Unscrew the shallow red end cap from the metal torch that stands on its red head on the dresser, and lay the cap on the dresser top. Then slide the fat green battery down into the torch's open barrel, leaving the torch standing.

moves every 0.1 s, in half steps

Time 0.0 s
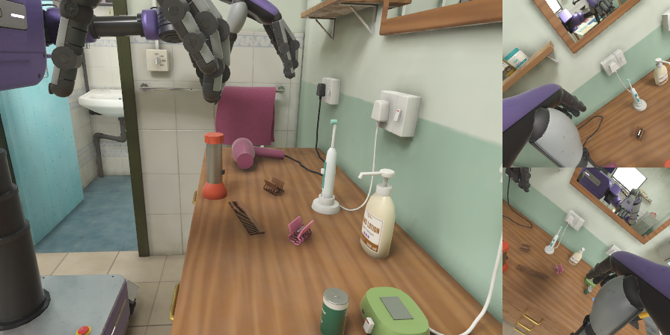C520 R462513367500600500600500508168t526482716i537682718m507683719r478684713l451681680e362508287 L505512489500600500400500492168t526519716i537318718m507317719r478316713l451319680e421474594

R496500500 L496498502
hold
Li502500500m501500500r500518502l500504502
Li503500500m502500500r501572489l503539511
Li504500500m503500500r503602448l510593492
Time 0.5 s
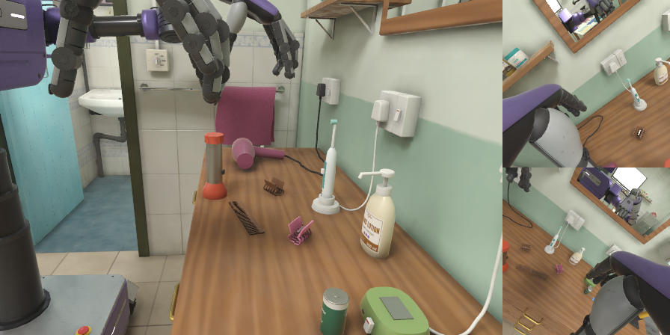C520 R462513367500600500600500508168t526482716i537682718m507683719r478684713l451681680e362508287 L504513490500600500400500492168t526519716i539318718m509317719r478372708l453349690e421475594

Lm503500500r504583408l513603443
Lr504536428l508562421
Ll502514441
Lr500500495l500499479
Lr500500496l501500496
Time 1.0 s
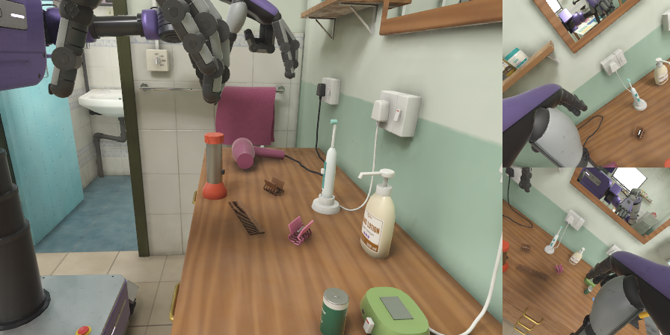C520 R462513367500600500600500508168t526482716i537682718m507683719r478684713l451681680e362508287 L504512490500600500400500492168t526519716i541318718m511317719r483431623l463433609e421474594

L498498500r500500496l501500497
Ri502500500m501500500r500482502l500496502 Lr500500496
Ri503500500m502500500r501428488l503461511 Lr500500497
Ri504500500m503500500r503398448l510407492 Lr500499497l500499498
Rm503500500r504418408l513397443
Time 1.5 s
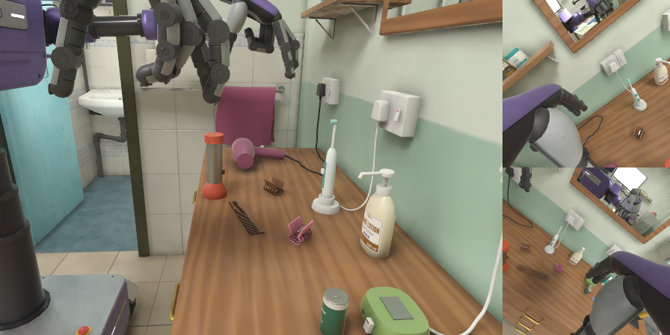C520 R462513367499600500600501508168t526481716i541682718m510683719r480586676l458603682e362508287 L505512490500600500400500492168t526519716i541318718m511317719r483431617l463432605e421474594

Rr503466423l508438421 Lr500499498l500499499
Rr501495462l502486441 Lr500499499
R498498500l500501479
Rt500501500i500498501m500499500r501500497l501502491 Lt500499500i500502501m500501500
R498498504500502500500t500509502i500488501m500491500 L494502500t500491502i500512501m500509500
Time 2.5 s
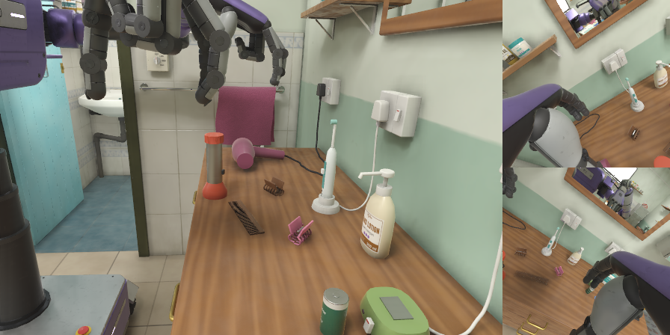C520 R464515376499600500600501497136t526499720i541660719m511663719r483570616l463568604e371506292 L499518488504600494401503487136t527501720i541340719m511337719r483430616l463432604e421481599

R511506577498524498500t500504498i500488500m500488500e589480549 L452548495488488497500t500497498i500512500m500512500
R511506577500522498500t500510500i500489500m500488500e592494562 L452548493488490499500t500490500i500511500m500512500
R512508573500520500500t500512500i500489500m500488500e592512570 L454546493490490499500t500488500i500505500m500505500
R510508567500518500500t500511500i500495500m500488500e584508571 L458542491490490499500t500489500i501503500m500505500
R510506565500516500500t500511500i500495500m500495500e569480558 L458540491490492501500t500489500m500504500
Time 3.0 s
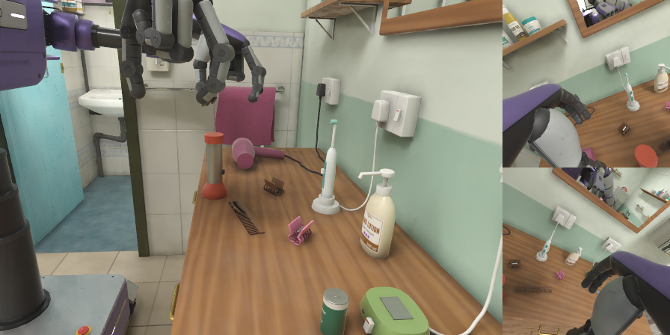C520 R468518398500600500596500472104t526512718i541643720m511641719r483570616l463568604e394503307 L486532486512597480404507475109t527488718i542354719m511353719r483430616l463432604e419494605

R508506565500516500500t500511500i500496500m500496500e554448541 L458540495492492502500t500498500i500503500m500503500r500500499
R508504563500516500500t500511500e546432535 L460540496492492500500t500489500i499508500m500508499r500499496l501499497
R510504563502518500500t500503500i500497500m500496500r500500499e546430541 L460540494490492499500t499500500i500501500m500501500r500499500l501500500
R510506567504520500500t500501500i501500500m500499500r499500500e547428551 L456544491490492499500t500489500i500503500m500504500r500500498l501500498
R512506573502520498500t500504500i500498500m500498500e549424559 L452548493490490499500t500501500i500496500m500496501r500500502l500501502
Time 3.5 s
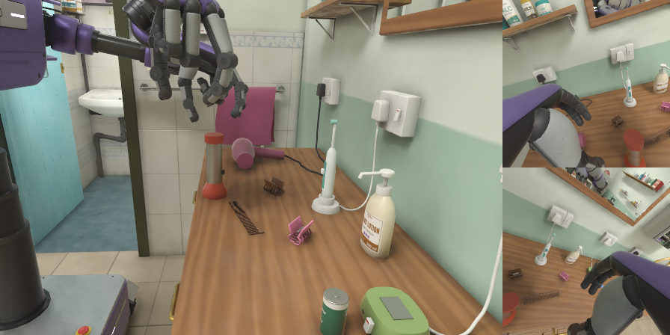C520 R471520414499600499589500455090t526522718i541638720m511638719r483570615l463568604e408483319 L477542484517594472406507466097t526480718i541358719m511358719r483429614l463431603e416507609

R511506579502520498500t500501500i500501500m500501500e552426573 L448552493488488497500i500497500m500497500l500500501
R513506583502522498500t500502500e553428585 L448554491486488497500e490536501
R513506585502524498500e550432595 L450554491486488497500e482564503
R513508583502524500500e548438601 L455552489488490497500e476580499
R513508581502524500500e542450603 L463554486488490497500e478568495
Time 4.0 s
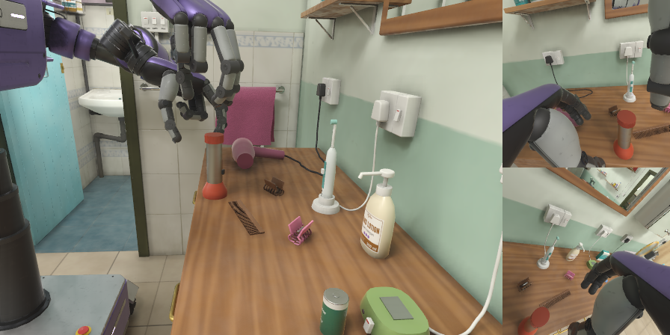C520 R476524439499600499574500432088t526525718i541639720m511639719r482570615l463568604e421462343 L463557481527588460412506453100t526481718i541355719m511355719r483429616l463432604e412523609

R513510579500524498500e536458602 L477550483486488497500e480556493
R510520567500522498500e528464596 L489548477486488497500e481554491
R507526556502522498500e519464583 L503544476486488497500e483548487
R504534538502524498500e512472567 L512540473486488497500e483544485
R501542522502522498500e511484553 L514538471486488495500e485542483
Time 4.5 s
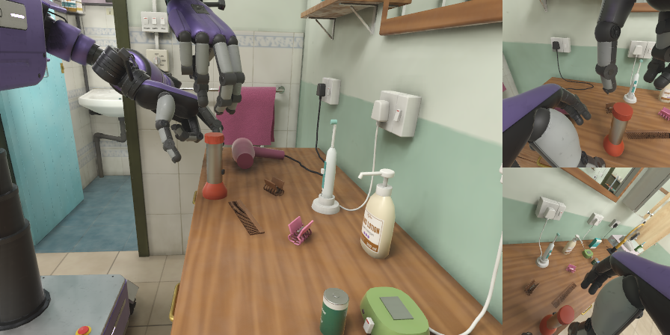C520 R479532454499600499554499416088t526525718i541639720m511639719r482570615l463568604e427448369 L464569474536580452418502442100t526481718i541355719m511355719r483429616l463432604e407537605

R499542510502518498500e506488538 L513534477488490495500
R498538504502514498500e504492530 L511528481490492495500
R496526500502510498500e503494522 L509514487492494496500
R494516500502506500500e503496520 L504510492494496498500
R498506500502504500500e503500514 L500504496
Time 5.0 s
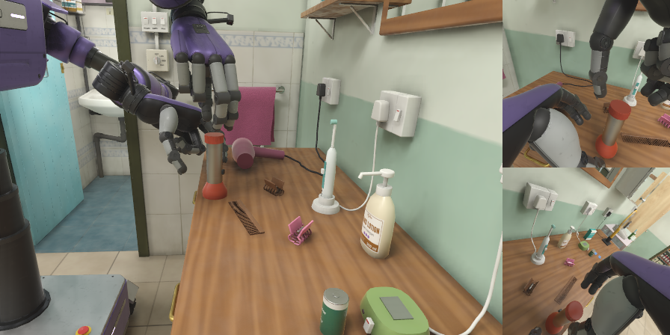C520 R479540455501600500543499410088t526525718i541639720m511639719r482570615l463568604e427443375 L468575469541575449422500437100t526481718i541355719m511355719r483429616l463432604e405544601

L498500498
R496498500
hold
hold
hold
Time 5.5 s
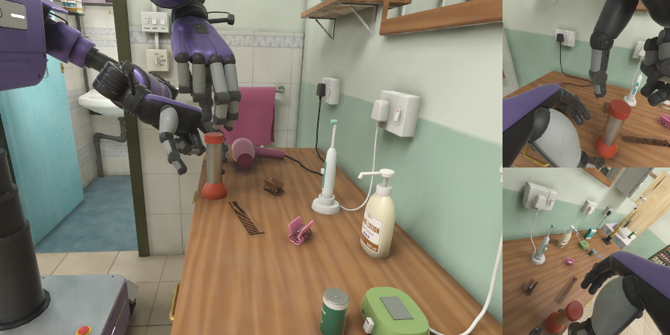C520 R479540455500600500543500410088t526525718i541639720m511639719r482570615l463568604e427442375 L468575469541575449422500437100t526481718i541355719m511355719r483429616l463432604e405544601

hold
R494496500 L496496500
hold
hold
hold
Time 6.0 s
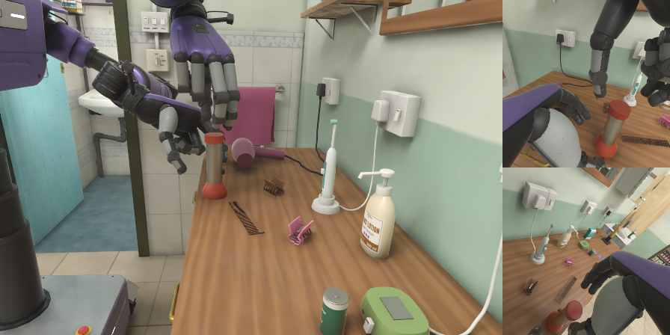C520 R479540455500600500543500410088t526525718i541639720m511639719r482570615l463568604e427442375 L468575469541575449422500437100t526481718i541355719m511355719r483429616l463432604e405544601

R498506502t500502500i500498500m500498500e507510516 L507508488t500498500i500502500m500501500
R498516504t500505500i500495500m500495500e505502520 L515518477t500495500i500505500m500505500
R498526502i500495500e504498526 L526530466
R500530502t500504500i500495500m500495500e502490530 L533536458t500496500i500505500m500505500
R498530502t500504500i500495500m500495500e502490532 L528534460t500496500i500505500m500505500
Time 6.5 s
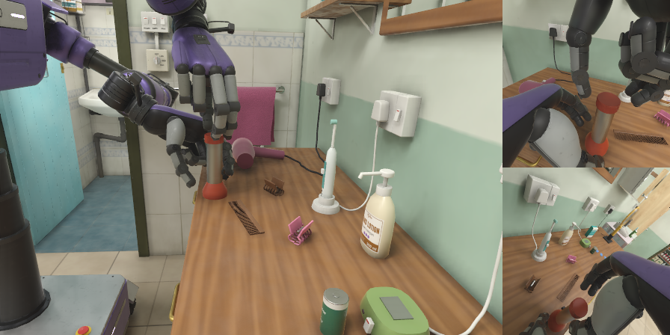C520 R479547456500600500543500410077t527530718i541633720m511632719r482570615l463568604e426438378 L475583461541576449422500437089t527476718i541361719m511360719r483429616l463432604e405545594

R496524502t500504500i500495500m500495500e507506524 L522524469i500505500m500505500
R496516500t500504500i500495500m500495500e509516517 L513516481t500496500i500505500m500505500
R498510500t500504500i500495500m500495500 L507508486t500496500i500505500m500505500
Rt500504500i500495500m500495500 L500504494t500496500i500505500m500505500
Rt499505500i500495500m500495500 Lt500496500i500505500m500505500
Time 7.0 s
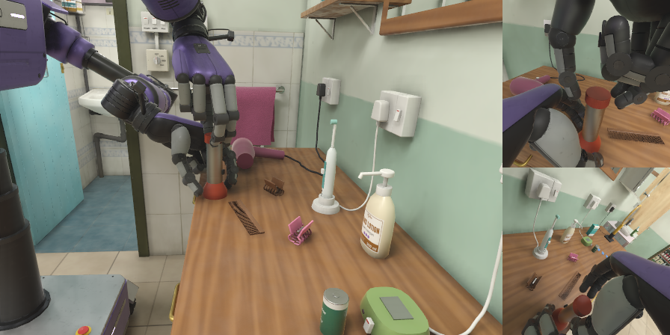C520 R479551456500600500543500410062t527536718i541624720m511624719r482570615l463568604e426437380 L478586457541575449422500437075t527470718i541370720m511368719r483429616l463432604e405546589

Rt499505500i500495500m500495500 Lt500495500i500505500m500505500
Rt500505500i500495500m500495500 Lt500495500i500505500m500505500
Rt500505500i500495500m500495500 Lt500495500i500505500m500505500
Rt500505500i500495500m500495500 Lt499495500i500505500m500505500
Rt500505500i500494500m500495500 Lt499495500i500505500m500505500
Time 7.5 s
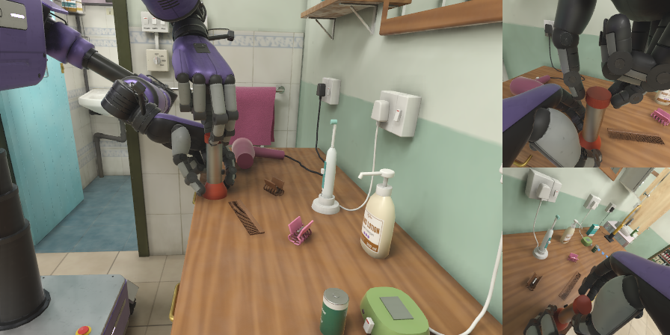C520 R479551456500600500543500410046t526544718i541616720m511616719r482570615l463568604e426437380 L478586457542575449422500437060t526462718i541378719m511374719r483429616l463432604e405546590

Rt500506500i500494500m501495500 Lt500495500i500505500m500499500
Rt500501500i500494500m501500500 Lt500495500i500505500
Rt500506499i500497499m500497499 Lt500500499i500505500
Rt501519495i499493497m499492496r500501496l500501496 L500504500i500505500
Rt502525494i499490497m499489496r500500495l501501495 L500508500t500497499i500501499
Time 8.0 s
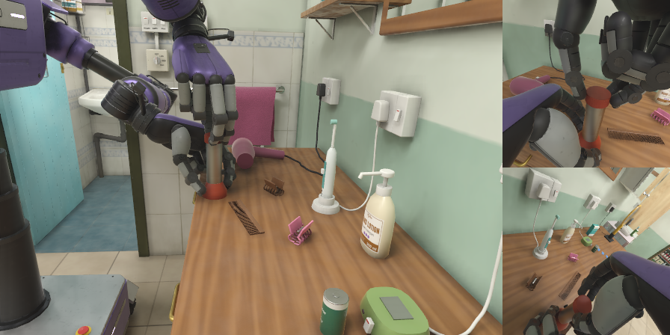C520 R479551456500600500543500410040t526547718i542613719m511614719r482571613l462569602e426437380 L478586457542575449422500437056t526461717i541385720m512374718r483429616l463432604e405547589

Rt502523494r500500495 L498512500t501484498i499504499m499504500r500500497l500500498
Rt502524494i498488497m500488496r500501495l502501496 L498516500t502473495i499509497m499509498r500500495l501499495
Rt502522494i498489497r500501495l501501496 L498516500t502467492i498514496m499514497r500500495
Rr500501495l501501496 L498516500i498515496r500500495l501499496
Rr500501495l500501496 Lr500499495l501499496
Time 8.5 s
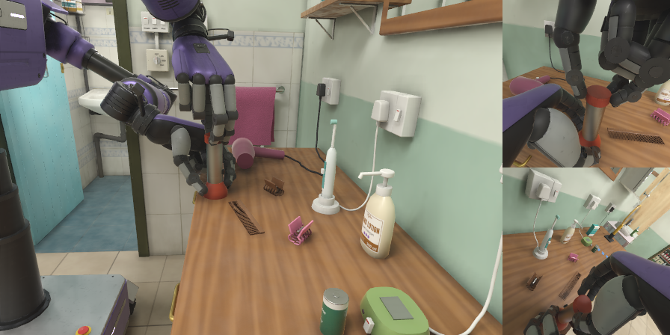C520 R479551456500600500543500410040t527547717i542612719m511614719r483571605l463570595e426437380 L478586457542575449422501437051t527457717i542385719m512374718r483429609l463430598e405547589

Lr499499495l501499496
Rm499489496r500501495l500501496 Lr499499495l500499496
R498504500500494500500 Lr499499495l500499496
R498510500500486500500r499502497l500501497
R496510498500476500500t502524494i498488497m500488496r499502498l500502498 Lr500499496l500499496
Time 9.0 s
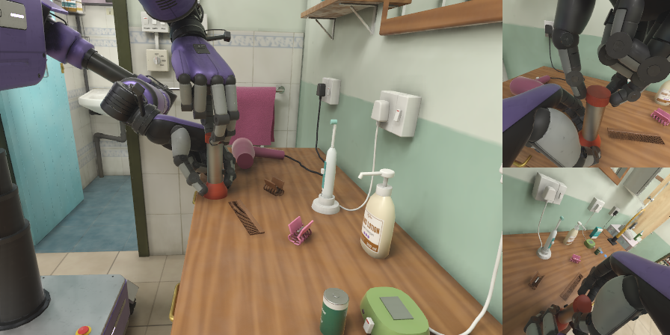C520 R479551456501600500550499413039t529547717i542613719m510613719r483573599l462572590e426437379 L478586457542575449422501437051t527457717i542385719m512374718r483429602l462428592e405547589

R496510498500466502500t501527493i498486496m500487496r499503498l500501499
R498510498500450502500t499530492i498485496m500487496e493506453 Lr500498497l500499498
R498510500502436500500t496532491i498483495m500487495e486506435
R496510500502430500500t493531491e483512421 Lt497470492r499497499
R494510500502428500500t490530491e481520415 Lt497470492
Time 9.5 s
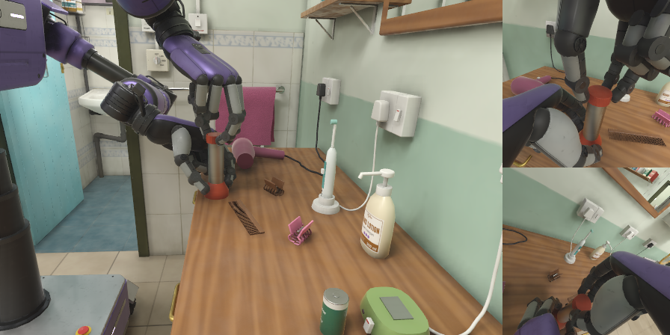C520 R479551456500600499584499445038t537549717i542614720m510612718r482575598l461573589e421435365 L478586457543575449423501436049t532455717i542385719m511376718r483426598l461427589e405547589

R496508502502428500500e477524410
R494508500504434500500t487529492e477532416
R494508498504460500500
Rt497529492m500484495
R494510496
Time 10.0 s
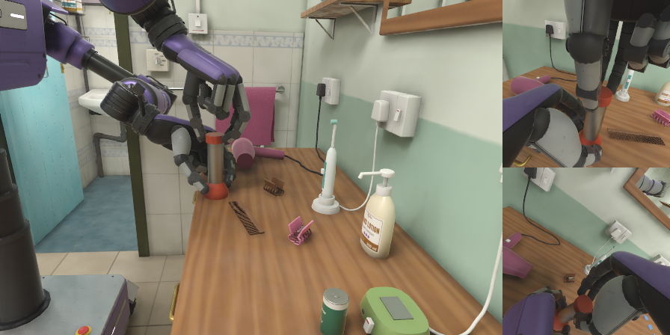C520 R479551456500600499599500487039t524548717i543612719m510615719r482575598l461573589e415436348 L478586457543575449423501437049t532455717i542385719m511376718r482425598l461427589e405547589

R494510496502500500500
Rt502530492i497485496 L496516500500500502500
hold
L498516500
R496508496502498502500
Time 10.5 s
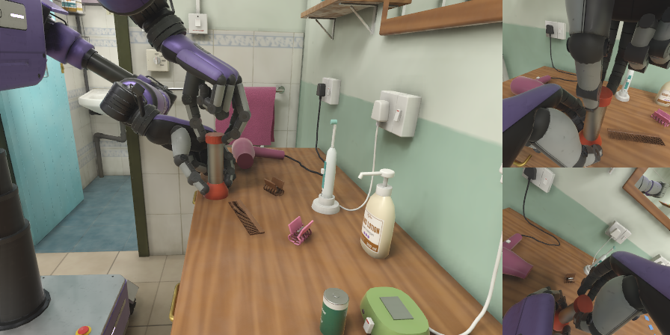C520 R479551456501600500599499488039t525549717i543612719m510615719r482575598l461573589e415437347 L478586457543574449423501437049t532455717i542385719m511376718r482425598l461427589e405547589

R496504496500484502500
R496498498500468502500
R496498496502452502500e481526447
R496500496504438500500
R496498496504436500500e472526438
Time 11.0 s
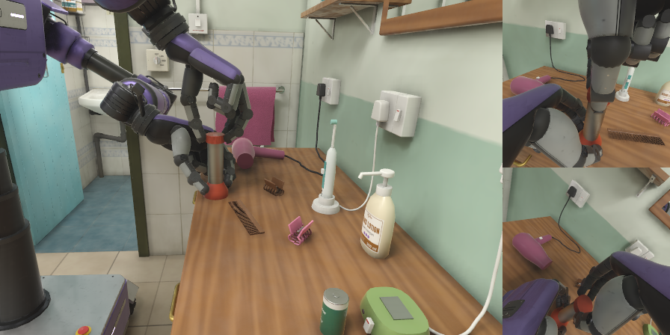C520 R479551456500600498595501531039t525549717i543612720m510615719r482575598l461573589e410440336 L478586457543574449423501437049t532455717i542385719m511376718r482425598l461427589e405547589

R498498496504446500500t503530491i496484495e477514457
R498500496506452500500
R498500496506454502500 L498516500
R498500496506456502500e501530484
R498500498504460500500
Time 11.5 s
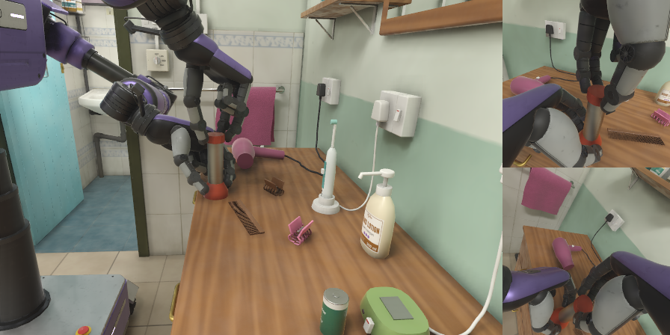C520 R479551456500600498570501572039t526548718i542612719m510614719r482575598l461573589e404442326 L478586457543574449423501437049t532455717i542385719m511376718r482425598l461427589e405547589

R500500498504462500500
R500500498504460500500e519572489
R500500500504460502500e525594489
R500500498504458502500
R500500498502456502500
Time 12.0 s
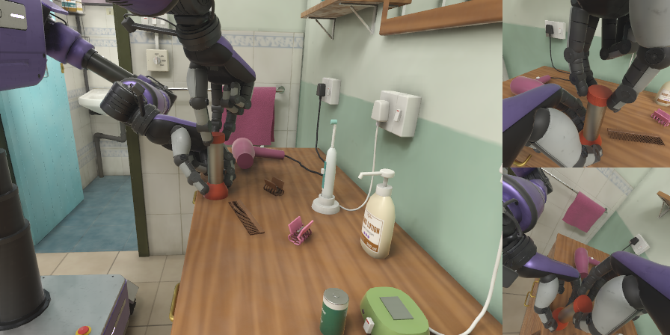C520 R479551456501600499535500594039t526548718i542612719m510614719r482575598l461573589e405457321 L478586457543575449423501437049t532455717i542385719m511376718r482425598l461427589e405547589

R500500500502456502500
R500500500502454504500
R500500500502448504500
R500500502500442502500e556550565
R500500502498442502500
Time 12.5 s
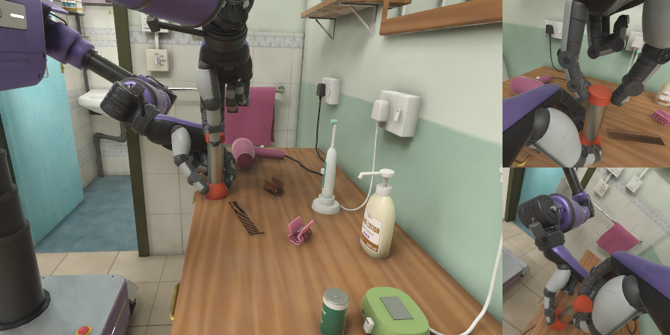C520 R479551455502600501483500598039t526548718i542612719m510614719r482575598l461573589e413470327 L478586457543575449423501437049t532455717i542385719m511376718r482425598l461427589e405547589

R500500504498450504500
R500498504498464504500e546518571
R500498504498482504500
hold
hold
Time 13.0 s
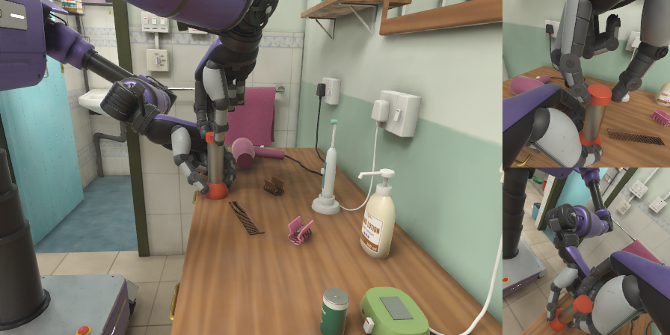C520 R479551456500600500460500592039t526548718i542612719m510614719r482575598l461573589e419473336 L478586457543574449423501437049t532455717i542385719m511376718r482425598l461427589e405548589

Rt503529492i497485495m501485495
R498498502500502500500t501514497i498493498m501493498
R498498500500504500500t500499500i500501500m499500500l500500501
Rt500499500i500502500m499502500l500500501
R500500500500502500500t500498500i500503500m500503500l501500500
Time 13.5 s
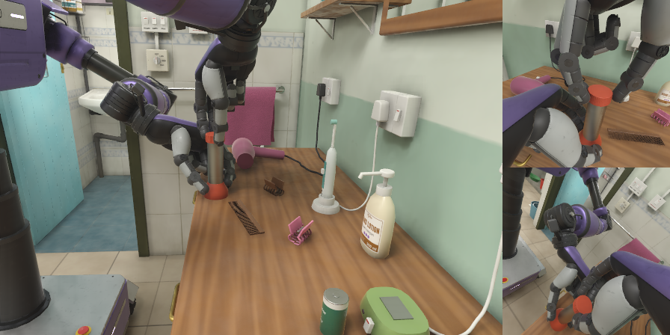C520 R479550456500600500462500593044t526545718i542614719m509615719r482575598l461573590e419472336 L478586457543574449423501437049t532455717i542385719m511375718r482425598l461427589e405548589

R502498502500510500500t500498500i500504500m500504500l501500500
R504498502500520500500t500493500i500510500m500508500r500497504l501498503
R502498500500530500500t500494499i500508500m501506500r501495506l501498505
R500498498502540500500t500497500m501504500r500497510l502497509e485494475
R498496498502550498500t500501500r500499507l501499504
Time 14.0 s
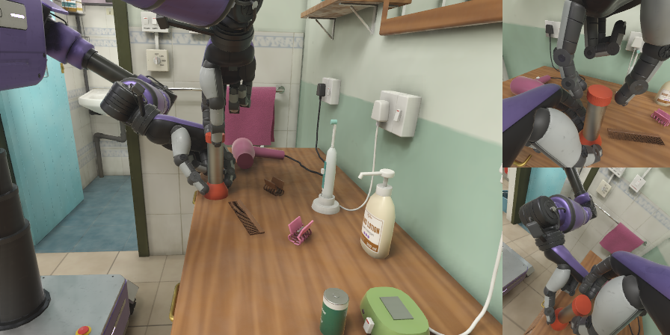C520 R480551456499600498490501600059t526538718i542623719m511623719r483570607l462570597e415469331 L478586457543575449423501437049t532455717i542385719m511376718r482425598l461427589e405547589

R498496498502554496500t500502500r500500505l500500503
R496498500502554496500r500500504l500500503e476476472
R496496500504552496500r500500504
R498494498504546496500r500500504l501500503e487472491
R498496498502542496500r500500504l501500503
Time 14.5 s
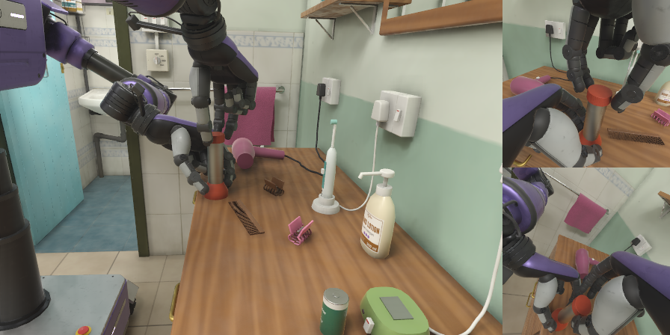C520 R480550456499600500541501591057t526540718i542623719m511624719r483570614l462570601e406458322 L478586457543575449423501437049t532455717i542385719m511375718r482425598l461427589e405547589

R498498500500540498500
R496500502500540498500l501499502e505466520
R496498500498540498500
R496498500498540498500l501499501e515498519
R498498500498542498500e523528515
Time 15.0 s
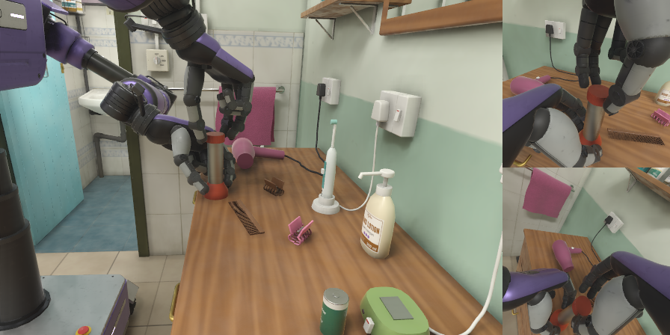C520 R479550456499600501575500567057t526540718i542623719m511624719r483570616l463569604e404449322 L478586457543574449423501437049t532455717i542385719m511375718r482425598l461427589e405547589

R498502498498542500500e531544520
R498502500496542500500e536544528
R498502502496548500500
R498502502496556500500
R498500504496558500500e550488575
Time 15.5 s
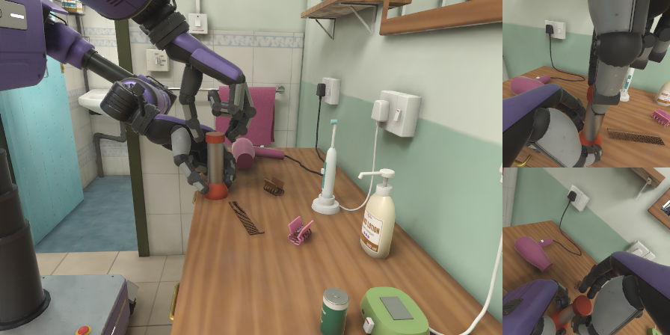C520 R479550456500600502598499521057t526540718i542623719m511624719r483570616l463569604e410455328 L478586457543575449423501437049t532455717i542385719m511375718r482425598l461427589e405547589

R498500502496566502500e554478593
R500500502494574502500
R500500504492574504500
R498500504492568504500e555492620
R498500502492550504500
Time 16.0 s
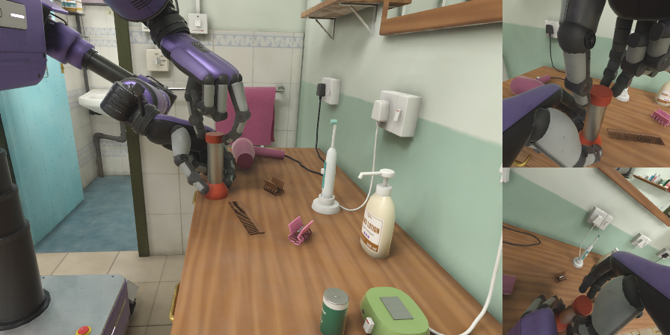C520 R479550456501600503589501454057t526540718i542623719m511624719r483570616l463569604e421450351 L478586457543574449423501437049t532455717i542385719m511375718r482425598l461427589e405547589

R498500502492522502500
R498500500494504502500
hold
hold
hold
